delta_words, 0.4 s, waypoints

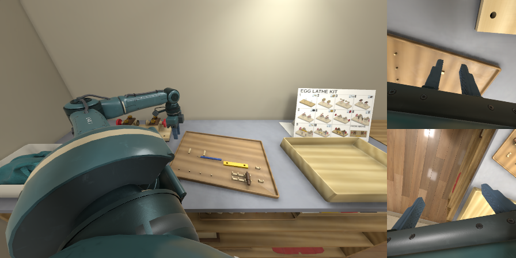R 430 164 75, 0 100 0, -54 0 84, 110. L -87 407 541, 6 100 -3, 16 3 99, 32. Base. Head 57 34. Camera 498, 0 57 82, 100 0 0

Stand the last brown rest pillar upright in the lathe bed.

R right 0 L right 86 up 2 near 27 tipnear 13 cw 31 tipright 1 B500500500
